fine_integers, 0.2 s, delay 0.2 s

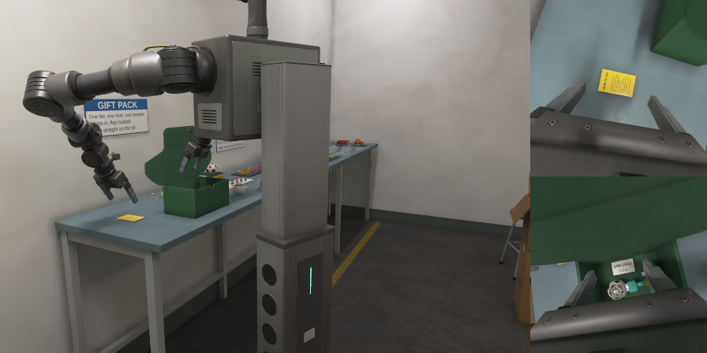R 534 -39 177, 46 18 -87, 36 -93 0, 83. L 554 242 93, 20 -46 -86, -92 -40 0, 110. Base. Camera -870 781 457, 74 -65 -20, -66 -75 0
53363,-3854,17704,-28964,-5457,-7718,8262,55383,24204,9272,23311,-15217,6274,11000,0,0,0

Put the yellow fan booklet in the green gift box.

53398,-3849,17673,-28965,-5458,-7713,8261,56291,22040,4129,23360,-15283,6303,10700,4,0,1
